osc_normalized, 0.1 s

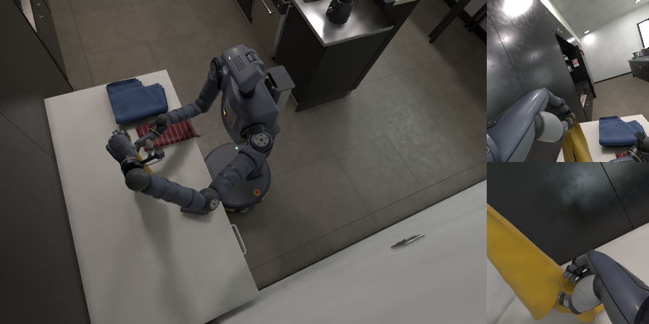R 562 20 962, 25 94 -23, 97 -23 11, 25, tips 15 26 124, 21 67 125, 4 67 125, -12 67 121, -28 70 109. L 575 86 1288, -10 -65 -75, -35 73 -59, 0, tips 14 -50 120, 22 -58 125, 5 -58 125, -13 -52 122, -28 -53 109. Base. Camera 482 687 2252, -26 -34 -90, -91 39 11

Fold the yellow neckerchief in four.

[0.003, 0.029, 0.000, 0.000, 0.000, 0.000, 0.46, 0.000, 0.000, 0.000, 0.000, 0.000, 0.000, 0.000, 0.000, 0.000, 0.000, 0.000, 0.000, 0.000, 0.000, 0.000, 0.000, 0.000, 0.000, 0.000, 0.000, 0.000, 0.99, 0.000, 0.000, 0.000, 0.000, 0.000, 0.000, 0.000, 0.000, 0.000, 0.000, 0.000, 0.000, 0.000, 0.000, 0.000, 0.000, 0.000, 0.000]
